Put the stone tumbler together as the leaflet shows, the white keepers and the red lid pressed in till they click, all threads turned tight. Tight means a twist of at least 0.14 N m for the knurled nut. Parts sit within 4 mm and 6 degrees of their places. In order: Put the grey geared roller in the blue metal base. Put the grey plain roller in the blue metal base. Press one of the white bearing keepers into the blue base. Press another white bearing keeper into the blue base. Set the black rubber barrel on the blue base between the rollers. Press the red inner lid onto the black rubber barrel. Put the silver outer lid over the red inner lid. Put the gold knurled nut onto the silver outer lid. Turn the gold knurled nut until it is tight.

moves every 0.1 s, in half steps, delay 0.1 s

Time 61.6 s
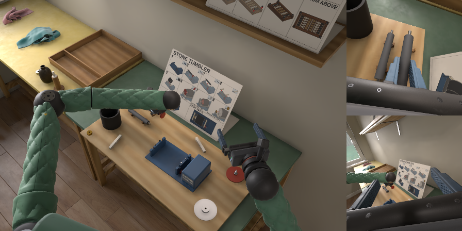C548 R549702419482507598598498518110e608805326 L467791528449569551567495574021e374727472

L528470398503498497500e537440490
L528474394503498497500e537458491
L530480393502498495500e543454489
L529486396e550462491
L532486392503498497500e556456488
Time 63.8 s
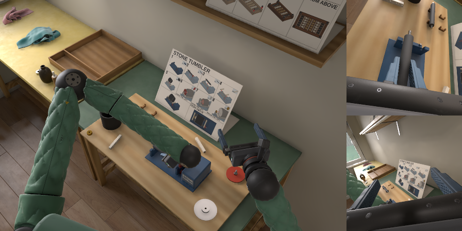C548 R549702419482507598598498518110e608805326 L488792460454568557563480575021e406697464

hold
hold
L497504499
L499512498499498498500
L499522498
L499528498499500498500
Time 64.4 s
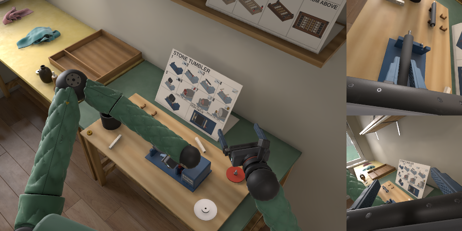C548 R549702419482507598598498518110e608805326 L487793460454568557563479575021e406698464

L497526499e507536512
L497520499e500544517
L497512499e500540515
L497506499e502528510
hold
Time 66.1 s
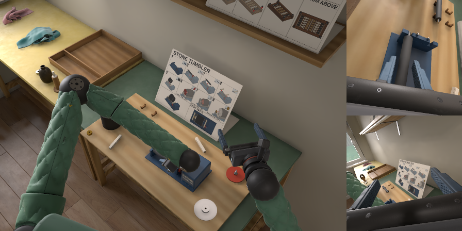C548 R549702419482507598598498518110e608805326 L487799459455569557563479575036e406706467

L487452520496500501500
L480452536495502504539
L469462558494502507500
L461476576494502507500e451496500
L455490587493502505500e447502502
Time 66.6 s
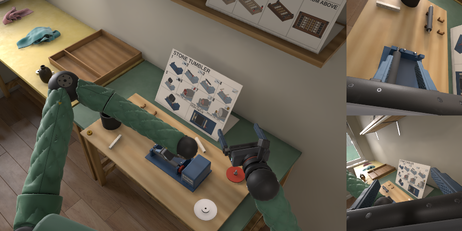C548 R549702419482507598598498518110e608805326 L482788470453570554564485575070e392701466

L454500590495502504500
L452508590496502506500
L453512592496500506500
L453514592497500503500
L454514590497502503500e474518504
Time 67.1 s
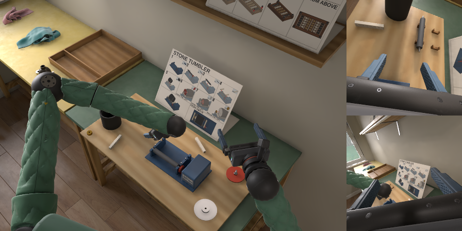C548 R549702419482507598598498518110e608805326 L471789493450570551565492575075e381703467

L454512590498502505500
L457508586498502505500
L460508578495502504500
L468506565497502503500
L477502546499502503500e503508503
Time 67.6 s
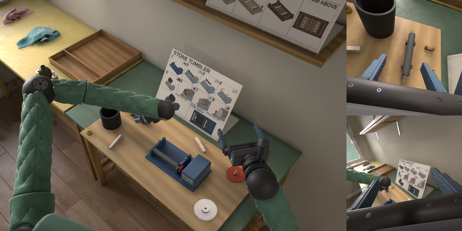C548 R549702419482507598598498518110e608805326 L458793519447570548567499575075e371708467

L485498528
L494496511
L498496501500500500500
hold
hold
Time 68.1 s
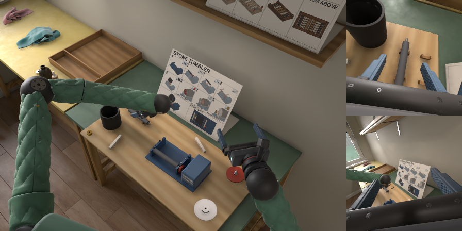C548 R549702419482507598598498518110e608805326 L455794525447570548567500574075e370708467

hold
hold
L501496497
L503496497
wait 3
L494506500500500500469
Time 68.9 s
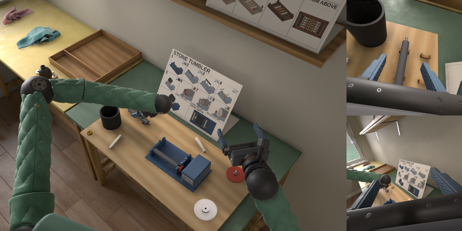C548 R549702419482507598598498518110e608805326 L455794525447570548567500574075e370708467

L489516504
L485530510
L483540516
L487540512
L491534506
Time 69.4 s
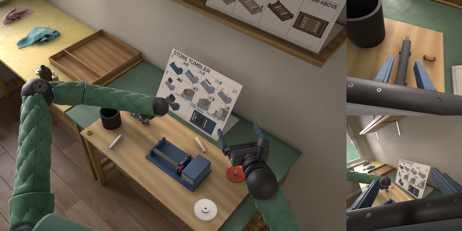C548 R549702419482507598598498518110e608805326 L452803528447570548567500574044e369713468

L496522500
L497510499
L499502498
hold
L501498497500500500460
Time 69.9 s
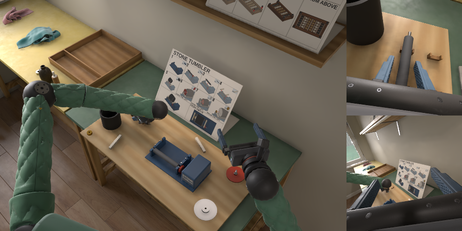C548 R549702419482507598598498518110e608805326 L451807528447570548567500574044e369715469

L501498497500500500460
L499496498500500500462
hold
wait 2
L499490496
L499480496e515494500
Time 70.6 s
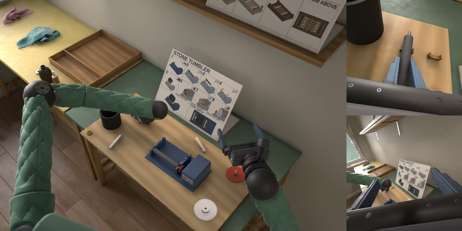C548 R549702419482507598598498518110e608805326 L451807528447570548567500574021e369715469

L503464492
L511450485
L524440469
L537436453
L548442438501498502500e547474498
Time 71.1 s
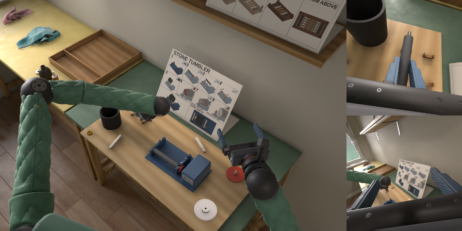C548 R549702419482507598598498518110e608805326 L455795523447570548567500574021e369710467

L556452424e558474498
L564460418e560480500
L563468416500498500500e567488501
L563476416e571488500
L567482410500498500500
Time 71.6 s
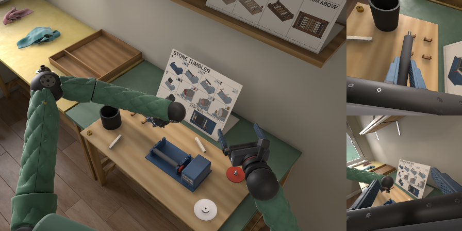C548 R549702419482507598598498518110e608805326 L472785502446569548566500575021e381702466

L566488411
L566494413500498500500e585496496
L562508417e597474483
L556518424e594480482
L546526438499498498500e576506491
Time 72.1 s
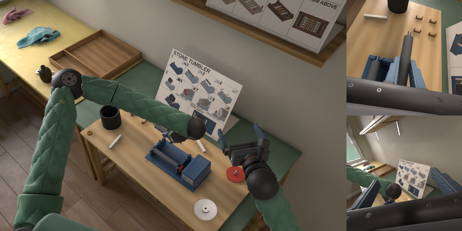C548 R549702419482507598598498518110e608805326 L492785477445569548565500576021e407695463

L532530457
L514524477
L504516490
L500506496
hold
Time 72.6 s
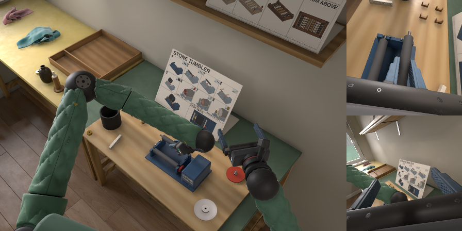C548 R549702419482507598598498518110e608805327 L497791471445570547565500576021e414698463

L497498499
hold
hold
hold
L496496500
L494498502
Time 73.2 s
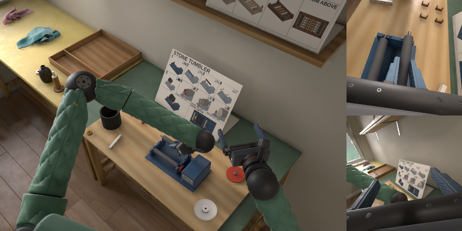C548 R549702419482507598598498518110e608805326 L497792471445570547565500576021e414698463

L496498501
hold
hold
L497504499
L497512499
L499520498500498500500
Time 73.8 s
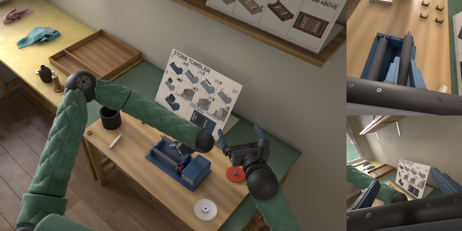C548 R549702419482507598598498518110e608805326 L497793471445570547565500576021e414699463

L499526498
L499524496497500499500
L499518496
L497512499
L497506499
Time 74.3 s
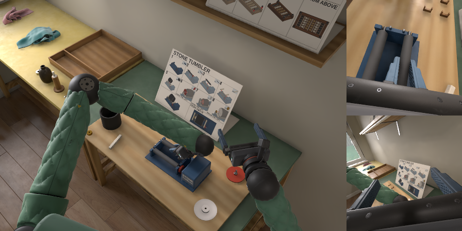C548 R549702419482507598598498518110e608805326 L497799471445570545564500577021e415703464

L497500499
hold
hold
L497498499500500500515
hold
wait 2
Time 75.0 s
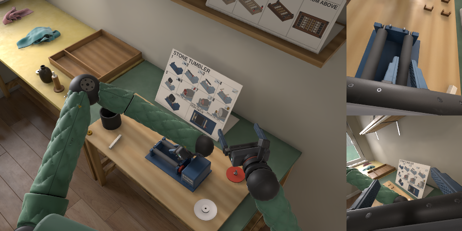C548 R549702419482507598598498518110e608805326 L497800471445570545564501577035e416704465

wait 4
L497490499
L497484499
L497472499502502499500
L494462502502508499500
L487454505502520499500
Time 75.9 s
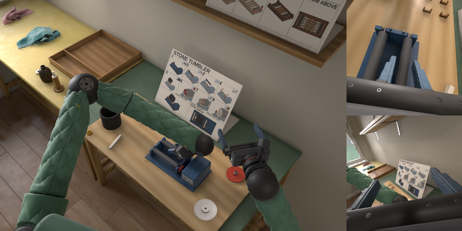C548 R549702419482507598598498518110e608805326 L497797471446570546565500576036e415702464

L478454509503530501539
L461462511504540500500e442468495
L445472513504548500500e417472497
L428482518504552500500e390484499
L413494520504552500500e368496499
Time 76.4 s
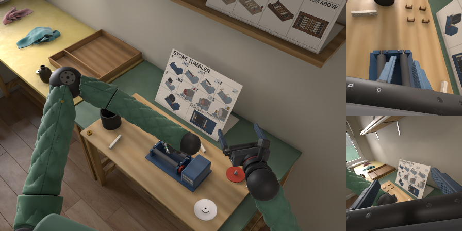C548 R549702419482507598598498518110e608805326 L489787473463568563585498552036e399692462

L406504518504550500500e357508497
L405508516504546500500e352520491
L405512516504542500500e345534485
L403514515503540501500e334542474
L409512515503538501500e341552465
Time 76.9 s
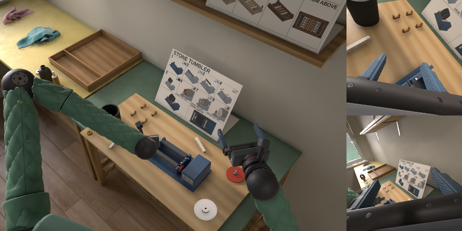C548 R549702419482507598598498518110e608805326 L461789479498565576600498504075e347697457

L416512512504534499500e345562457
L428510509504530499500e365564453
L440508507503526501500e388552452
L448506506503524501500e396562451
L448504506503524501500e387594444
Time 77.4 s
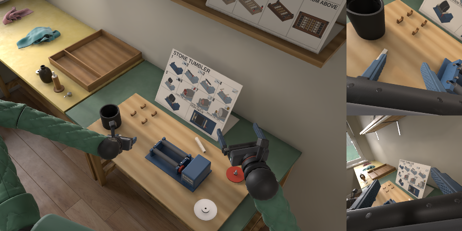C548 R548702419482507598598498518110e608805326 L442792482519563575597498477075e316710445

L448504506502524499500e390610436
L448502506504524499500e403616429
L454502503502522499500e423604432
L466500501502516499500e449582447
L479498502503510501500
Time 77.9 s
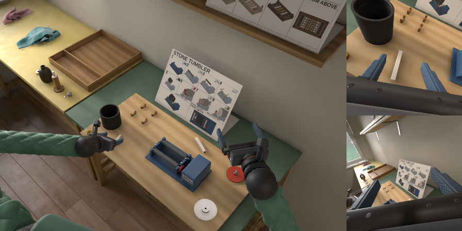C548 R548702419482507598598498518110e608805326 L428794484536562570589499455075e286740425

hold
L499496498500502500500
hold
hold
L501502502500500500460
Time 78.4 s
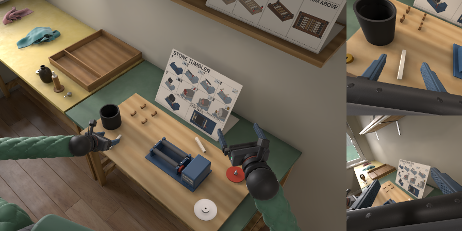C548 R549702419482507598598498518110e608806326 L425794484539561569587500451075e281748420

L505510507500500500460
L510518513500500500460e519480527
L513526521500500500467e525480531
L515534520e529480534
L512532514e523486530
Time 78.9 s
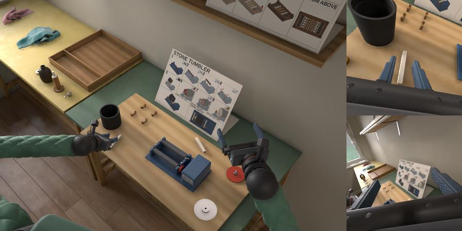C548 R549702419482507598598498518110e608806326 L427799487539562568587499451035e284745423

L506526509e517494521
L503522501e513498516
L502514499e514502514
L499508498
hold
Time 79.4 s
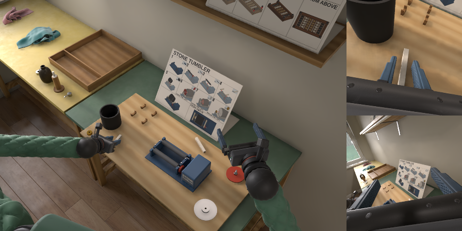C548 R548702419482507598598498518110e608806326 L429807490539562568587499451033e287745427

L499498498
L501498497503500501466
hold
hold
L499496498
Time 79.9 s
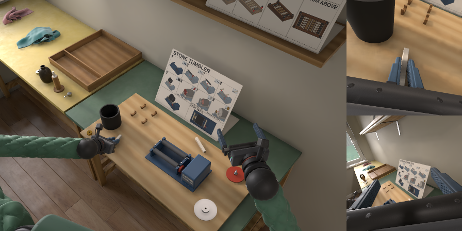C548 R549702419482507598598498518110e608806326 L429807490539561569587500451011e287745427

hold
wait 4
L503496497
hold
hold
L500496496
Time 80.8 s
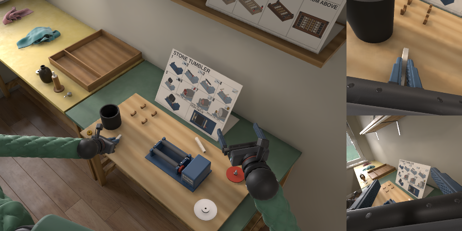C548 R549702419482507598598498518110e608806326 L429807490539561569587500451011e287745427

hold
L501494497
L502488499
L503480497
L511464496500502500500e508500510
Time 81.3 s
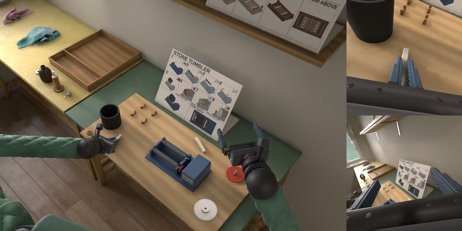C548 R549702419482507598598498518110e608806326 L429807490539561569587500451011e287745427

L525446492500504500500e513498516
L544434487500506500500e532482532
L564428483500508500500
L582434478500508500500
L595440475500508500500
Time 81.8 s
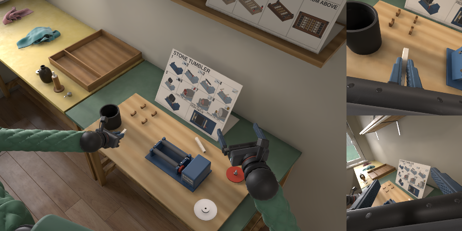C548 R549702419482507598598498518110e608806326 L439793488542561567585500447011e292742432

L601452472500508500500e596440573
L601464472502508499500e599442568
L601480472501508497500e603452564
L595498475499508498500e603466558
L579512477500510500500e588482547
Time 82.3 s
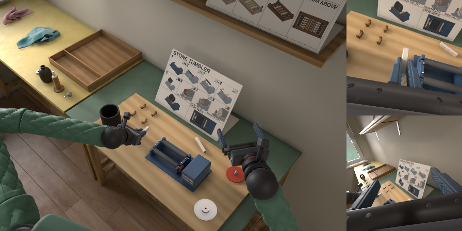C548 R549702419482507598598498518110e608805326 L466782481547561564581500441011e317727451

L559522481500508500500e571496536
L532522489502506499500
L515516494
L503508497
hold
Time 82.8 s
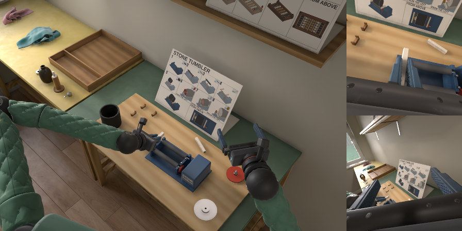C548 R549702419482507598598498518110e608805326 L480788478551561561577500436011e331725459

hold
hold
L501500497
L501504497
L501510497
L503514497500502500500
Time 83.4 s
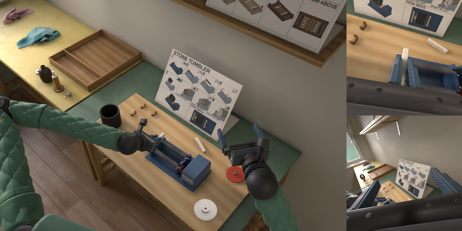C548 R549702419482507598598498518110e608805326 L481789478551561561577500436011e331726459

L503514497
L501510497
L499506498
L499502498
hold
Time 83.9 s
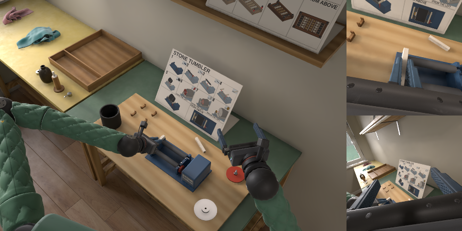C548 R549702419482507598598498518110e608805326 L481793478551561560576500435011e332728460

hold
L501500497
L501504497e509496505
L499508498
L499514498
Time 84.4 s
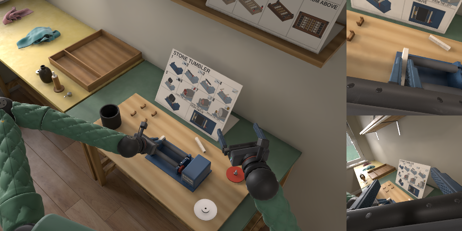C548 R549702419482507598598498518110e608805326 L481793478552560561576500435011e332728460

L499520498
L499522498
hold
hold
L499516498
L499512498
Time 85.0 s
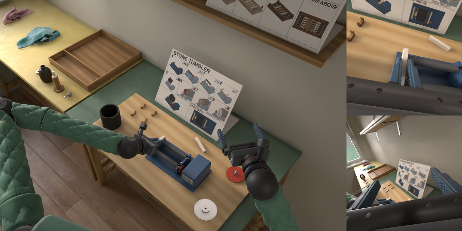C548 R549702419482507598598498518110e608806326 L481794478552559562576500435011e332729460

hold
hold
L500504496
L500500496496500501516
L500498496
hold
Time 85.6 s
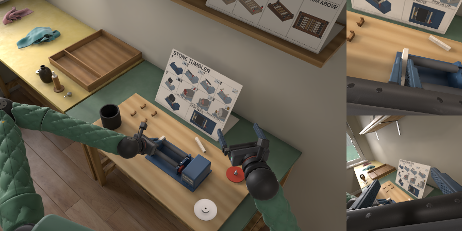C548 R549702419482507598598498518110e608805326 L481794478552560561576500435011e332729460

hold
hold
hold
hold
L499492498
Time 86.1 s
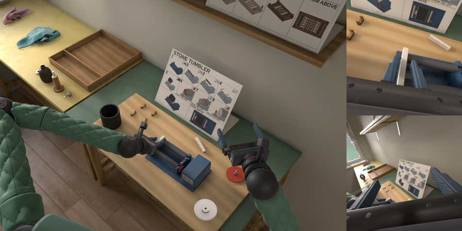C548 R549702419482507598598498518110e608805326 L481794477552561560576500435027e332728460

L499484498498498501500
L502474499496494501500e517480504
L506466498493488503500
L514462498486478503500
L522466502480466504540
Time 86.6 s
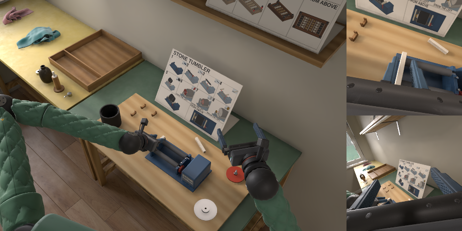C548 R549702419482507598598498518110e608805326 L482787478545565561582497443027e336723461

L539478506474460504540e599458527
L553490504470454506540e622460531
L569502505472454505540e633474531
L578516505473454507525e643488529
L586522504470454506500e650500524
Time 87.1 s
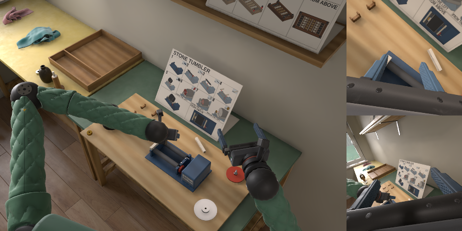C548 R549702419482507598598498518110e608805326 L496786480520581555597490479075e359715467

L588526504472454505500
L588526505474456504500
L588526506472456505500
L577520504475462503500
L561514501479468502500
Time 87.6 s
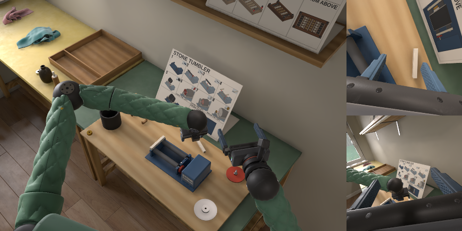C548 R549702419482507598598499518110e608805326 L520794482495594534597496524075e396717471

L541508501486476501500e568520497
L523502499492486501500
L510500498
hold
L498498501500500500500
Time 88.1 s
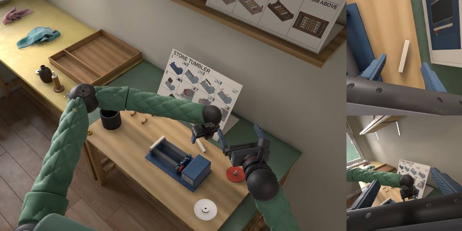C548 R549702419482507598598498518110e608805326 L529796482490597523592500539075e410720471

hold
L497500499500500500460
L496506501499500498460
L495516504501500497460
L494530507502500499476
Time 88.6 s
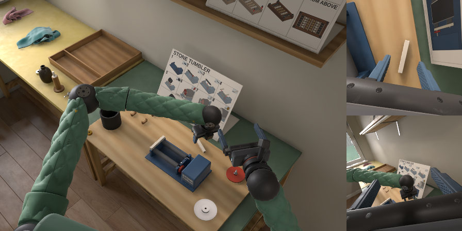C548 R549702419482507598598498518110e608805326 L529798483490597523592500540037e410722471

L494542507
L495540504
L496534501
L498522501
L497510499
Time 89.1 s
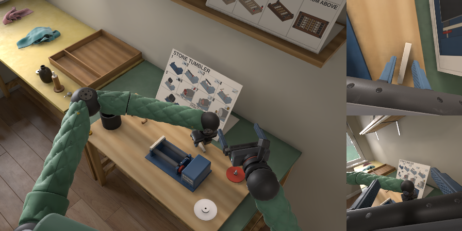C548 R549702419482507598598498518110e608805326 L529808484490597523592500540034e410726472

hold
hold
L498498501500500500466
hold
L497498499
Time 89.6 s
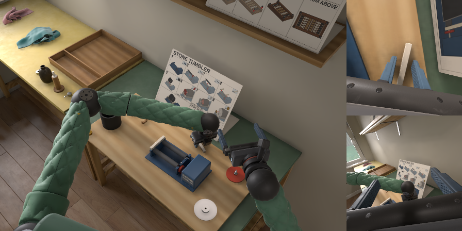C548 R549702419482507598598498518110e608805326 L529809484490597524592500540022e410727472

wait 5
L496498500
hold
hold
hold
L496492500
L496482500500502500500
